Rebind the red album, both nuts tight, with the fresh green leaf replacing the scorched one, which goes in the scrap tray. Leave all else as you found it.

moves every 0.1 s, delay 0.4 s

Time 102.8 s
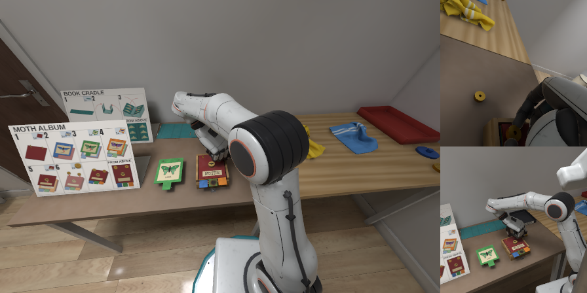C545 R497634367500600499597500474007t525546654i525587655m509562591r486559581l469559573e520538286

R502499500501488501500t500499500i500500499m500499501
Rt499498499i500501499m500499501
R501499500501500500500t500498500i500502500l500500501
Rt500498500
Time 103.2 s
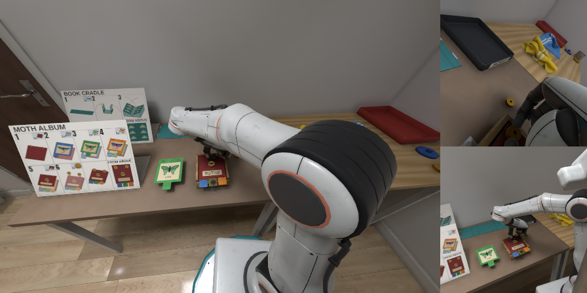C545 R498634367501600499587500549008t525546654i525588656m509564589r485560580l469559572e530532269

Rt500499500
R501499499500504500500
R501499499500523500500t500499500i500501500m500499507r501497504l501498505
R500500499500544501500m500499508r500498509l501499505
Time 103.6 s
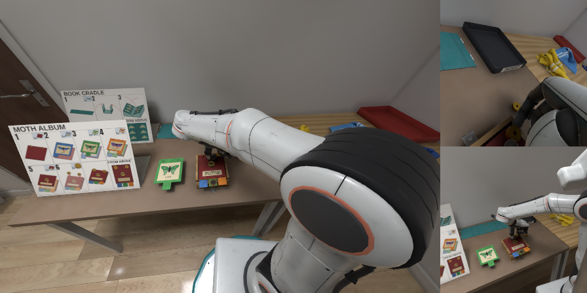C545 R498634367500600500585500553011t525544654i525590656m509563590r486559580l468559572e531532268

R499501500500554501500m500500509l501497507
R499501500499556500500m500500506l501498504
R499501500499556500500r500500502l501499503
R499501500499554501500r500500502
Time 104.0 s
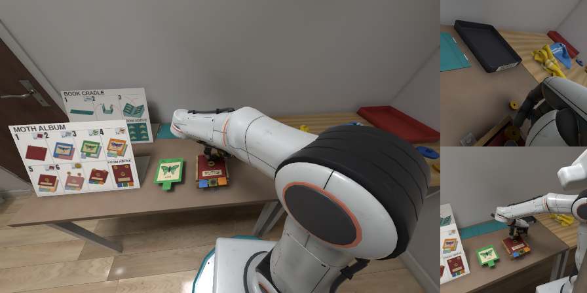C545 R498633367500600501595500532012t525542654i525591656m509562594r486557582l469558575e525534276

R499501501499555502500
R500501501499555502500i500498501m500500504r500501504l500499504
R500500501499554501500i500496501
R500499501499550502500i500501500
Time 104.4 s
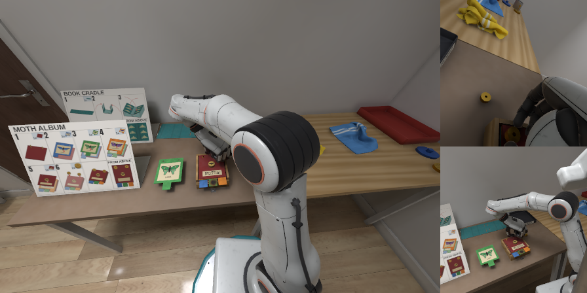C545 R497634367501600502587500451013t524542654i525591656m509562602r486557589l470556581e517542294

R500499501499533502500t500504499i500499499m500500499r500500499l501500499
R501499500500511502500t500508498i500496498m500500496r500500496l501501496
R500499498500483501500t501511497i501491497m500499495r500500496
R501499497500460501500t501510497i501492497m500500495r500500496l501501496
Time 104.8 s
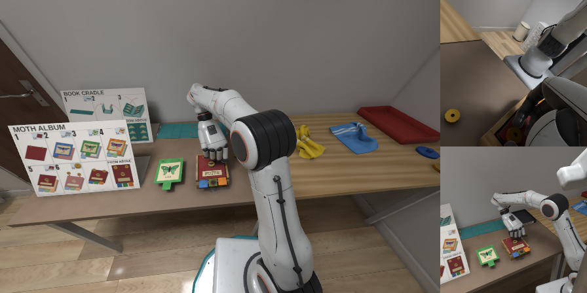C545 R496634367502600501524500403012t525542654i525588656m509561605r486557593l469555585e521547305

R501499498500449500500m500500495r500500496l501501496
R501499497500445499500t500509497i501492497m500500495r500500496
R502499498501445499500m500500496r500501496l500501497
R502499498501445499500m500500496r500501496l500501497
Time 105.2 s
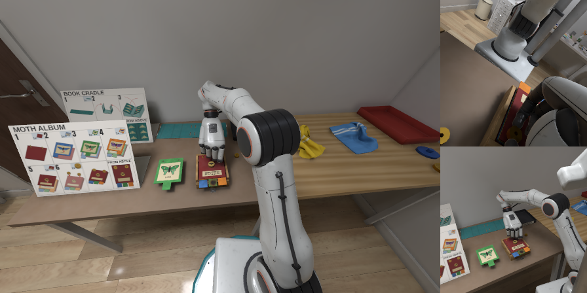C545 R496634368500600500523500403007t525546654i525587655m509561601r486557590l470556581e520547304

R502498498500445498500m500500496r500501496l500501497
R503498499501446498500
R503498499501445499500m500501497r499501497l500501497
R503498499501447500500t500507497i501494497l500501498
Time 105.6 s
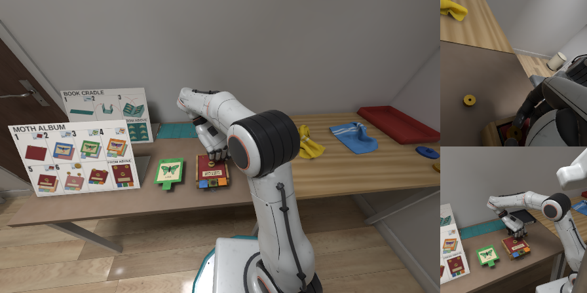C545 R497634367499600500587501451006t525546654i525587655m509561595r486558585l470558577e518540291

R503499499501463500500t500503499i500497499m500501500r500501500l500500499
Rt500499500i500501500m500499502r501500502l500499502
R502499499501515500500
R501499499501540500500t500499500i500502500r500499501l501500501
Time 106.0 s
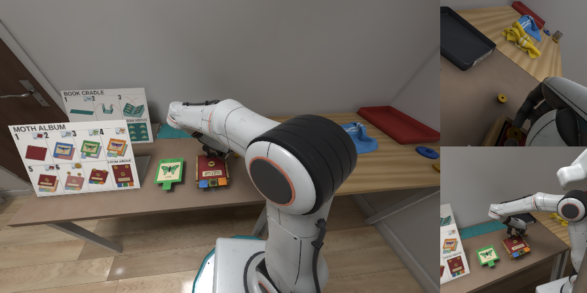C545 R498634367500600499595500531007t525546654i525587655m509562591r486559581l469559573e528533272

R499500500500552500500t500499500i500502500
R499501500500555500500t500500499
R499501500499556501500
R499501501499555501500
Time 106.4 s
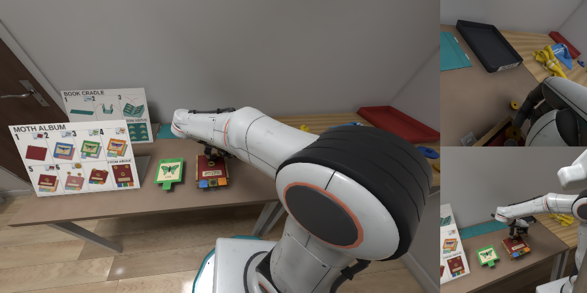C545 R498634367500600500594500535010t525544655i525588656m509561592r487559582l469558574e526534275

R500501502499556501500
R500501501499555501500t501501501i500499501m499500511r499499510l501497510
R500500501499553502500t500502500i499500500m499501513r499499511
R501499501500552502500t500505499i500497499m500501509r499500507l500498507
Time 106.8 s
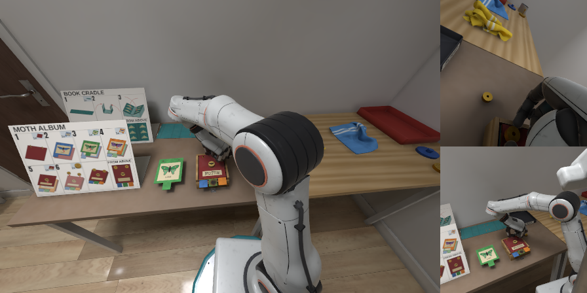C545 R497633367500600501589500455012t524542654i525590656m509561592r487558582l470558574e517542294

R501499501500537502500t501508497i501494497m500501498r500501498l500501498
R501499500500517502500t502511496i502491497m500500495r500500496l501501496
R501499499500489502500i501493497m500500495r500500496
R501498498500463501500t501509497i501493497m500500496r500501496l501501497
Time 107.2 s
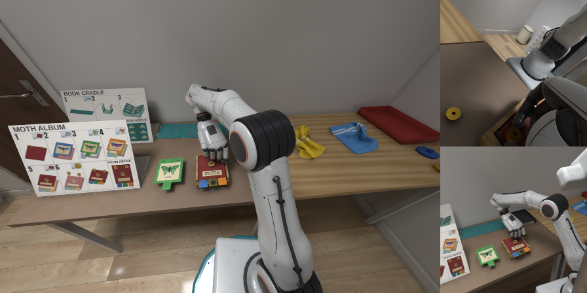C545 R496634367501600500528500404011t524543654i525590656m509561603r486557592l470555583e521547305

R501499498500450500500t501509497m500500496r500501496l501501497
R501499498501447499500i501492497m500500496r500501496l500501497
R502498498501445499500m500500496r500501496l500501497
R503498498500445498500t501509497m500500496r500501496l500501497
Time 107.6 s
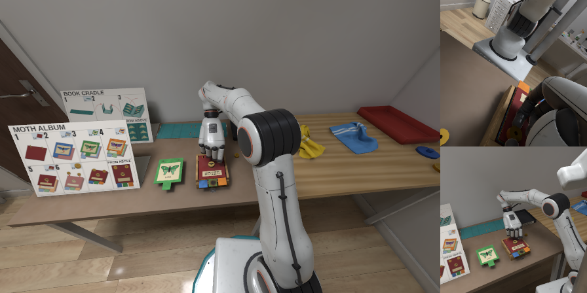C545 R496634368500600500520500402007t524546654i525587655m509562598r486557588l470556580e520547304

R503498498501445498500
R503498499501444499500m500501497r499501497l500501497
R503498499501446499500
R503498500501446499500t501508497i501494498m500502498
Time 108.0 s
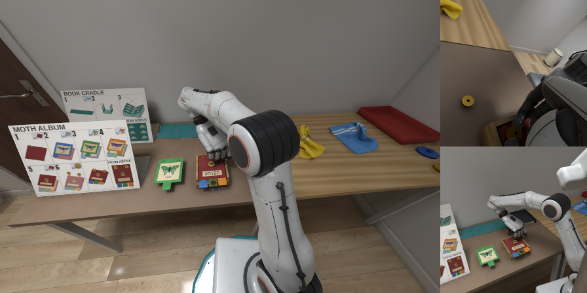C545 R497634367499600500585501447007t524546654i525587655m509562593r486559583l470558576e518541292

R502498500501460500500t500504499i500497499m500501500r500501500l500500501
R503498499502480500500t500499500i500500499m500499501r501500501
R502499500502509500500i500501500
R501499499501537501500t500499500i500502500m500499501r500499501
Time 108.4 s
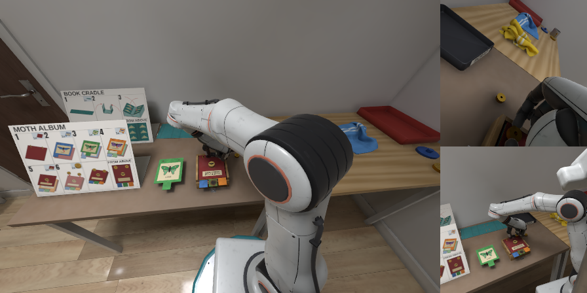C545 R498634367500600499596500527007t524546654i525587655m509563590r486559580l469559572e527533273

R499500500500552501500t500499499i500502500
R499501500500556501500
R499501500499555500500
R499501500499555501500
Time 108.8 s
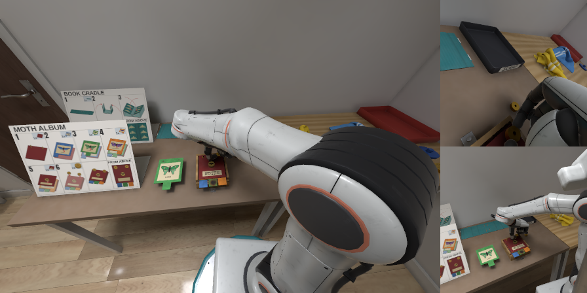C545 R498634367501600500592499539010t524544655i525588655m509562590r486559581l469559573e526533274

R499501501499556501500
R500501501499554501500t500502500i499501501m500499504r500499503l501498503
R500501501499554501500i500500501m500500515r500498513l501496511
R501500501500553502500t500504500i500499500m500500513r500499511l501497510
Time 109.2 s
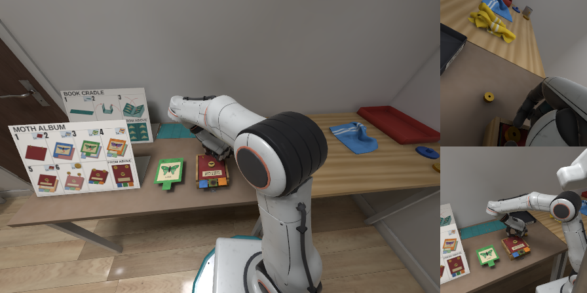C545 R497633367501600501591500458012t524542654i525590655m509562591r486559581l469559574e518542293

R501499501500542502500t501507498i501495498m500501504r500501504l501500503
R501498501500521502500t501511496i501492496m500500495r500500496l501501496
R501499500500494502500i501492497m500500495r500500496l501501496
R501499498500468501500t501510496m500500496r500500496l501501497
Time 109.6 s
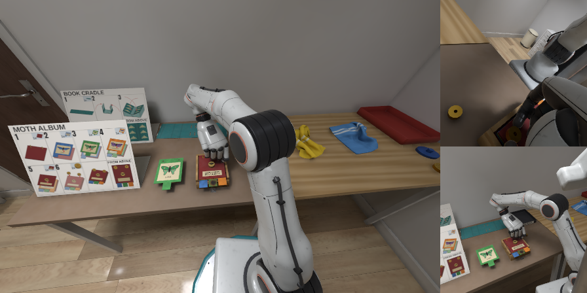C545 R497634367502600500531500405011t524543654i525590656m509561600r486557589l469556581e521547304

R501499497500452500500m500500496r500501496l501501497
R501499497501447499500i501492497m500500496r500501496l500501497
R502498497501446499500m500500496r499501496l500501497
R503498498500445499500m500500496r499501496l500501497
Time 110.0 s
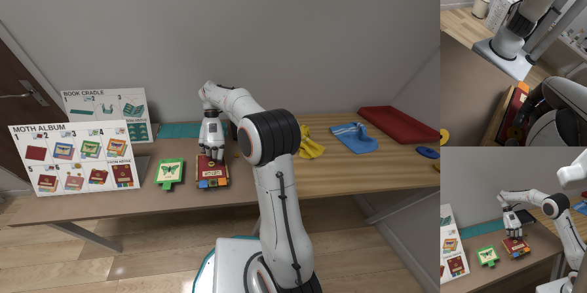C545 R496634368500600500517500401007t524546654i525588655m509562598r486557588l470557579e520547305

R503498499500444498500
R503498499501445498500m500501497r500501497l500501497
R503498499502446499500
R503498500502446500500i501493497m500502498r500502498
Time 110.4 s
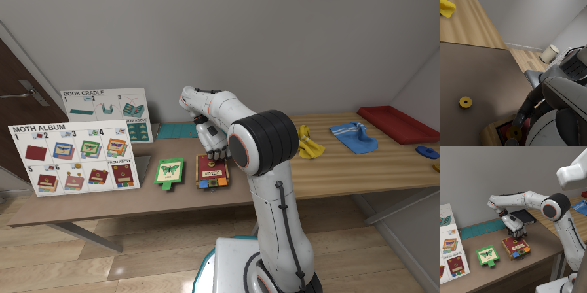C545 R497634367499600500583501444007t524546654i525587655m509562593r486558583l470558575e518542293

R503498500501456500500t501505498i501496498m500501500r500501500l500500501
R503498499501477500500t500501500i500499500m500499501r500499501
Rt500499500i500501500
Rt499499500i499502500
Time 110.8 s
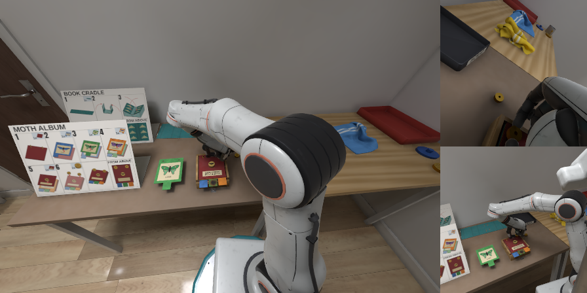C545 R498634367500600499597500524008t524546654i525587655m509563590r486559580l469559572e527533274

R501499500501500501500t500498499i500502499
Ri500502500
Rt500499499i500501500
R501500500500511500500
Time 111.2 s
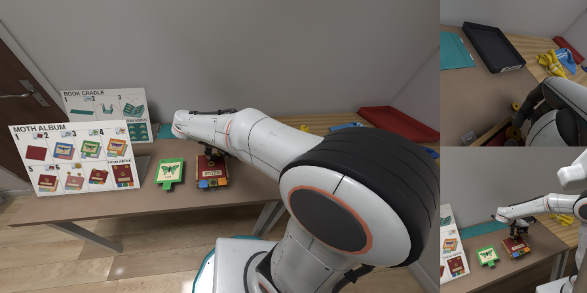C545 R498634367501600499585500553010t524544655i525588655m509562590r486559581l469559573e531532268

R501500499500533501500
R499500499500549501500t500501500
R499500500500555500500
R499501500499555500500
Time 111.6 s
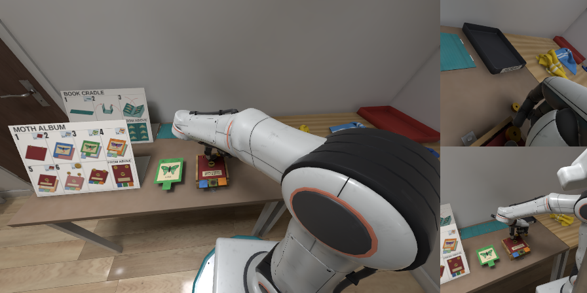C545 R498634367500600500586500552012t524542654i525590655m509562591r486558581l469559573e530532270

R499501500499556501500t500501500
R499501501499556501500
R499501501499555501500t500502500
R500501501499554502500t500500501i500497502m500500515r500499513l501496511
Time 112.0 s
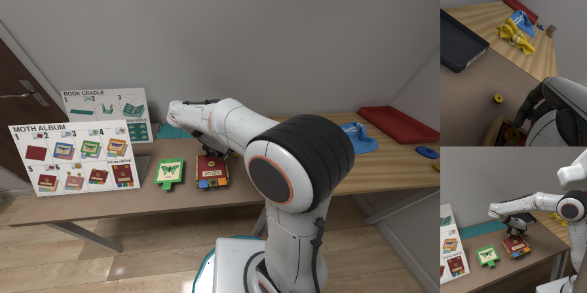C545 R498633367500600502599500483013t524542654i525590655m509562591r486558581l469559573e519539287

R500500501499554502500
R500499501499544502500t501500500i500501500
R500499501500526502500t501505499i500499499m500500501r500500501l501500501
R500499500500500502500t501509497i501494497m500500496r500500496l501501497
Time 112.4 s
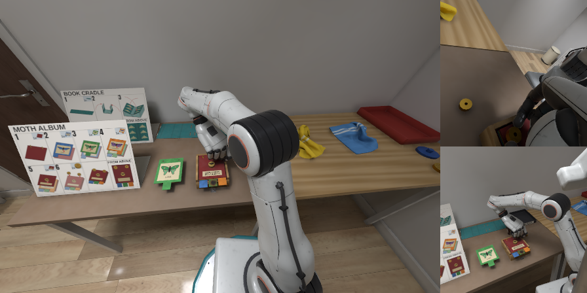C545 R497634367501600501553500415012t524543654i525590655m509562591r486558581l469559574e519546302

R501499498500473501500t501511496i501490496l501501496
R501499497500454501500m500500495r500500496l501501496
R501498497500447500500t501510497m500500495r500500496l501501497
R501498497500444499500r500500496l501501497
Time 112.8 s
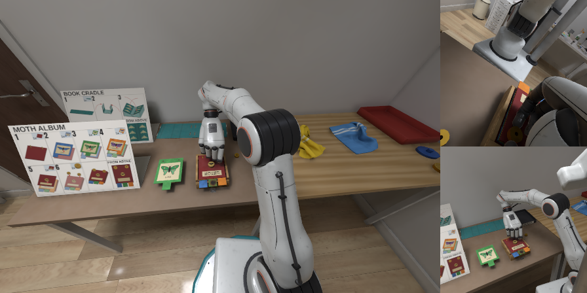C545 R496634368501600500504500400009t524545654i525589656m509562604r486557593l470555584e522547305

R502498498501445498500m500500496r499501496l500501497
R502498498501445498500m500500496r499501496l500501497
R502498498501445499500
R503498498501444499500t500509496i501493497m500500496r500501496l500501497
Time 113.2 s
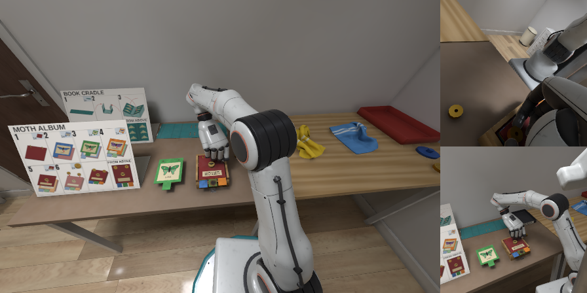C545 R497634367499600500566501425007t525546654i525587655m509562597r486557587l470557578e517544298

R503498498501445499500
R503498498501451499500t500506498i501495499r500501499
R503498499501473500500t500501500i500499500m500500502r500500502l500499501
R503498499502498500500t500499500i500501500r500499502l500499502
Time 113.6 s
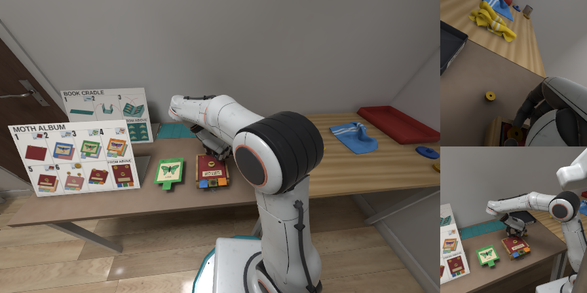C545 R498634367499600499600501498007t525546654i525587655m509562593r486558583l470558575e523535280

R502499499501526500500i500501499
R501499499501546500500t500499499i500502499
R499501500500553500500t500499499
R499501500499555501500
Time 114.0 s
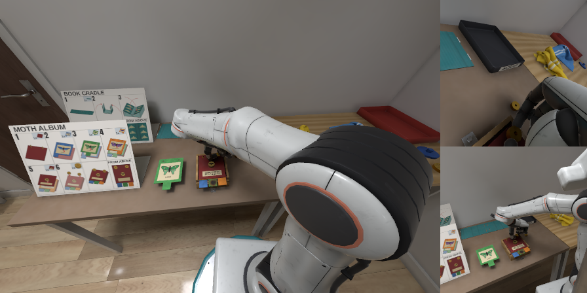C545 R498634367500600499586500551009t526544655i525587656m509562592r486559582l469558574e530532269

R499501500499555501500t500501500
R499500501499556501500
R499501501499555501500
R500501501499554501500t499501500i500498501m499500513r500499511l501498510
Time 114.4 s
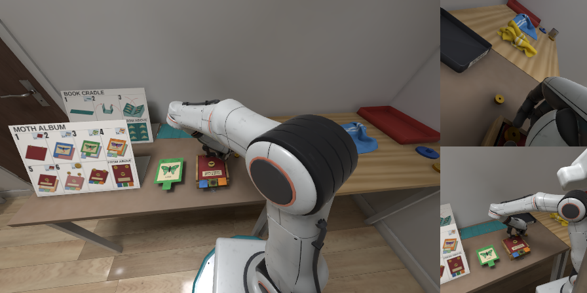C545 R498633367500600501599500487012t525542654i525589655m509562593r486558583l469558575e519538287

R501500501500554502500t500502500i500500501m499500512l501498509
R501499501500548502500t500506498i500497499m500500506r500500506l501499505
R500498501500530502500t501510497i501493497m500500496r500501497l501501497
R500498500500505502500t501511496i501491496r500500496
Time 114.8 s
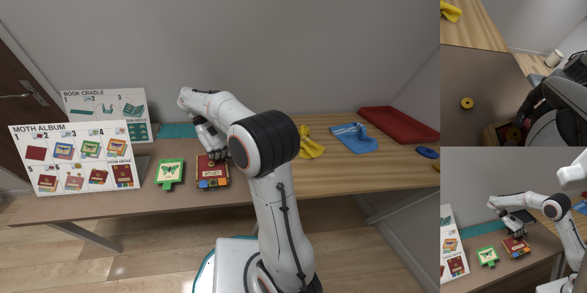C545 R497634367501600501556500417012t525542655i525590655m509562593r486558583l469558575e518546302

R500499498500478502500m500500495r500500496l501501496
R501499498500457501500t501509497m500500496r500500496l501501497
R501499498500448500500m500500496r500501496l500501497
R501498497500445499500m500500496r500501496l500501497
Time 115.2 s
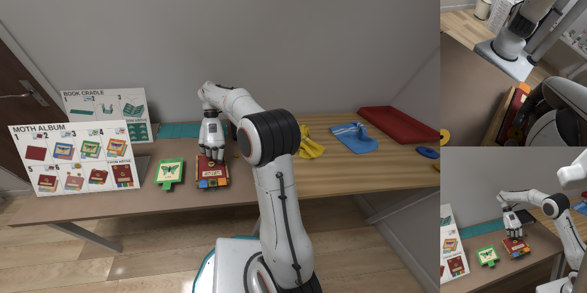C545 R496634368501600500504500400008t525546654i525588655m509561601r486557590l470556581e522547305

R502498497501444498500t500509496m500500496r499501496l500501497
R502498498501444498500m500501496r499501496l500501497
R503498498501446498500
R503498498501445499500m500502498r500502498l500501498
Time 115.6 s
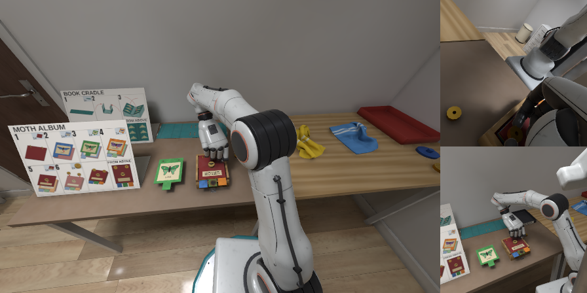C545 R497634367499600500562501422007t525546654i525587655m509561595r486557585l470558577e518544298

R503498499501445499500
R503498499501449499500t500507497i501494498m500501499
R503498498501467500500t500503499i500498499m500499500r500499500l500499500
R503498499501492500500t500499500i500501500m500499501r500499501l500499501
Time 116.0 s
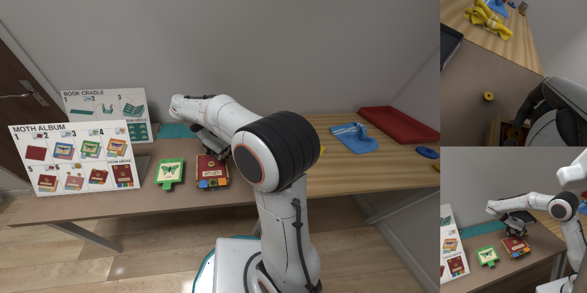C545 R498634367500600500600500495008t525546654i525587655m509562591r486558581l469559574e522536281

R502499499501520500500t499499500
R501499499501544501500t499499500i500502500
R500500500501554501500
R499500500500556500500t500500499
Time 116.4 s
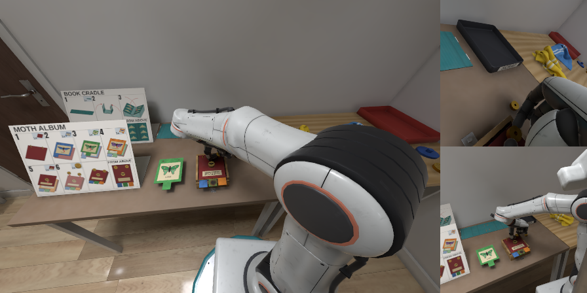C545 R498634367500600499586500552009t526545654i525588656m509563590r486559580l469559573e530532269

R499501500499556500500
R500501501499556501500
R500501501499555501500
R500501501499554502500t500501500i500499501m500499515r500499513l501497511
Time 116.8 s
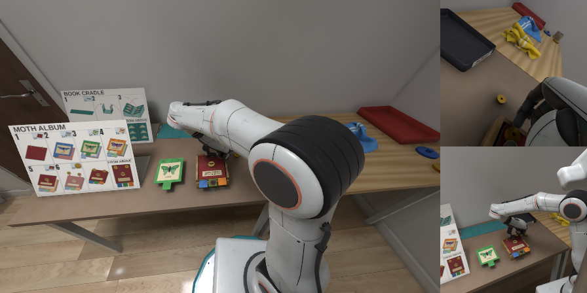C545 R498633367500600501600500491013t525542655i525590656m509563591r486559581l469559574e520538286

R500501501499554502500t500502500i500500501r500499512
R501499501500551502500t500506499i500497499m500500509r500500507l501498507
R501499501500533502500t500509497i501493497m500501497r499501497l501501497
R501498501500512502500t501511496i501492496m500500495l501501496
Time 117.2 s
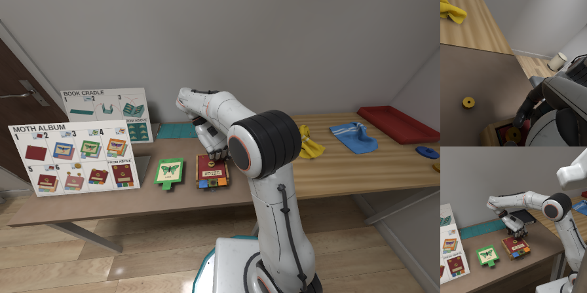C545 R497633367501600501560500420013t525542654i525590656m509563591r486558582l469559574e518546301

R500499499500484501500m500500495r500500496l501501496
R501499498500462501500i501492497m500500496r500501496l501501497
R501499497500450500500t501509497m500500496r500501496l501501497
R502498497501446499500m500500496r500501496l500501497
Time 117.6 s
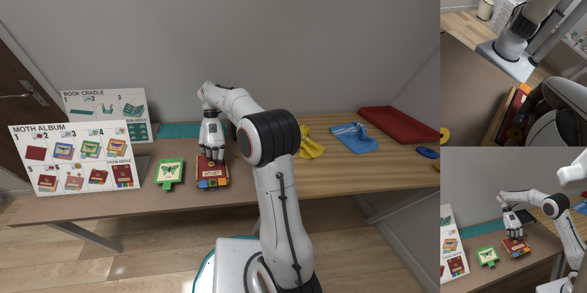C545 R497634368501600500504500400008t524545654i525587655m509562601r486558590l470556581e522547305

R502498498501445498500m500500496r500501496l500501497
R503498498500445498500i501493497m500500496r500501496l500501497
R503498498500446499500m500501496l500501497
R503498499501446499500t500508497i501494498r499501497
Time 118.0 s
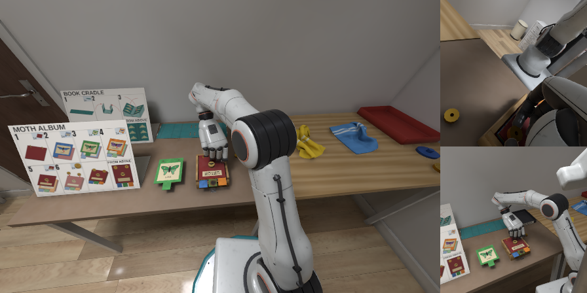C545 R497634367499600500558501419007t525546654i525587655m509562596r486559585l470558577e518545299

R503498499502445499500m500502498r499502498
R503498499502446499500t500507497i501495498
R503498499501460500500t500503499i500498499m500500499r501500500
R503498499501483500500t500499500i500500499m500499501r501499501
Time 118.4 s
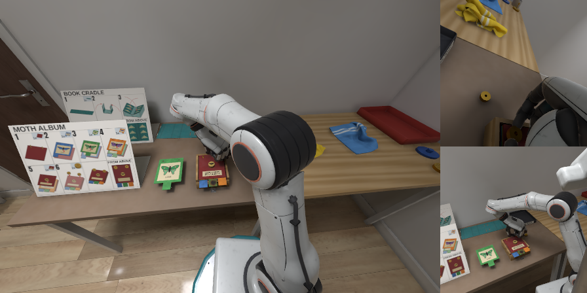C545 R498634367499600499599500488007t525546654i525587655m509562591r486559581l469559573e521536282

R503499500501496500500i500501500r500499501
Rt499499500i500502500
Rt500499500i500502500
Ri500502500
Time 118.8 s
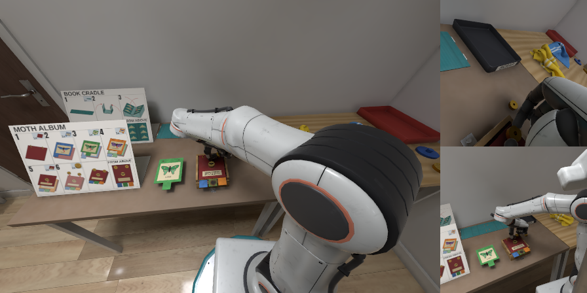C545 R498634367501600499585500552009t526545654i525587656m509564589r486560580l469559573e530532269

Rt500499499
R500499499500517501500t499499499
R500499499500539501500
R499500500500552500500
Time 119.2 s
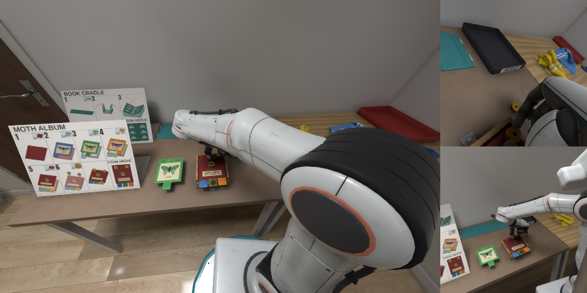C545 R499634367501600500585499553012t525542655i525589656m509563590r486560580l469559573e531532268

R498501500499555500500t500501500
R498502500499555501500
R499501500499556501500
R500501500499555501500r501500500l499500500
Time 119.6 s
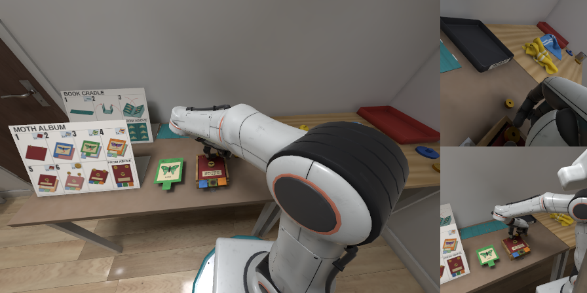C545 R498633367500600501598500518014t525541654i525590656m509563590r486560580l469559573e523535279

R499501500499555501500i500500501m500499508r501498507l500497506
R500500501499554502500t500501500m500499515r500498513l501496512
R500499501499552502500t500504499i500498499m500500512r499498510l502497509
R500499501500539502500t501508498i501493497m500501502r499500502l501500502
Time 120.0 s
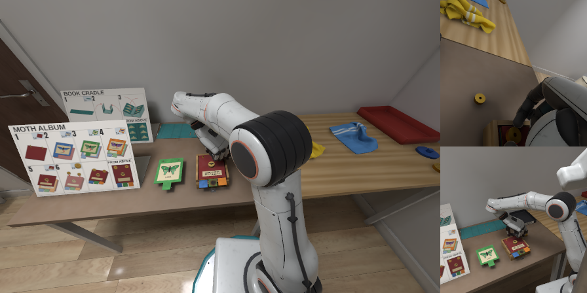C545 R497633367501600501579500439014t525541654i525590656m509563590r486560580l469559573e517544297

R500499501500518502500t501511497i501490496m500500495r500500496l501501496
R501498499500491502500i501492497
R501498498500467501500t501509497m500500496r500500496l501501497
R501499497500453500500i502492497m500500496r499501496l501501497
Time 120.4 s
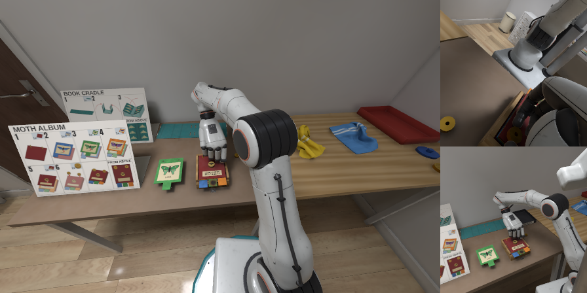C545 R497634367502600500512500401011t525543654i525589656m509562604r486557592l470555583e522547305

R501499497500447499500m500500496r499501496l501501497
R502498497501445499500t500509496i501492497m500500496r500501496l500501497
R502498498501445499500m500500496r500501496l500501497
R502498498501445498500
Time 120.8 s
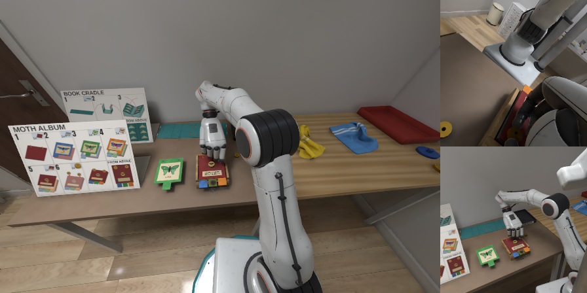C545 R497634367500600500535500406007t525546654i525587655m509562597r486557587l470557578e519546303

R503498498501446498500m500501497r499502498l500501498
R503498498501445499500t501509497i501494498r499502498
R503498499501445499500t501508497m500502498l500501499
R503498499501455500500t500505499i500497499m500501500
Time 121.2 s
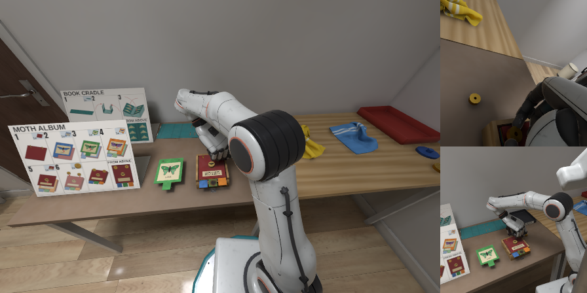C545 R497634367499600500593501462007t525546654i525586655m509562592r486558582l470558574e519539289

R503498499501477500500t499500500i500499500m500499501r500499501l500499501
R502499499501503500500t499499500i500501500
R501499499501531501500t499499499
R500500499501549501500t500499499i500502499l501500500
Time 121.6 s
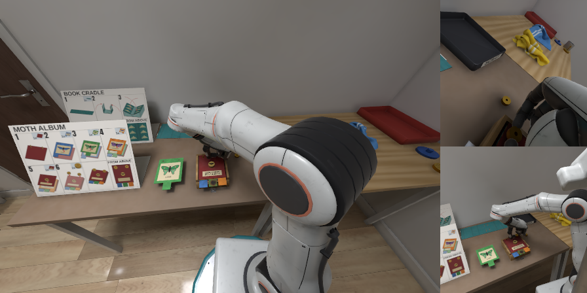C545 R498634367501600499591500542008t526545654i525587656m509564589r485560580l469559573e529532270

R499500500500555500500t500499499i500502499
R499501500499556500500
R499502500499555501500
R499501501499555501500
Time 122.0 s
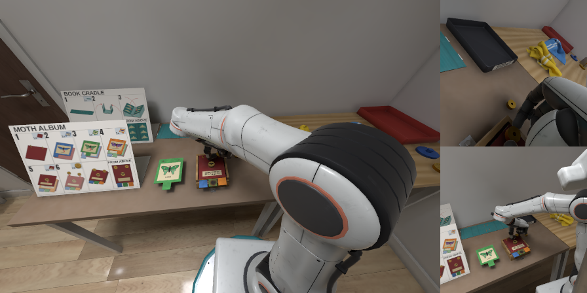C545 R498633367500600500597500524011t524542655i525588656m509562591r486559581l468558574e524535278

R500501501499555501500
R500501501499555501500t500505501i500497502m500499515r500498513l501497511
R500500501500553502500t500504500i500500501m500499514r500498512
R500499501500545502500t500507499i500497499m500500508r500500506l501499506
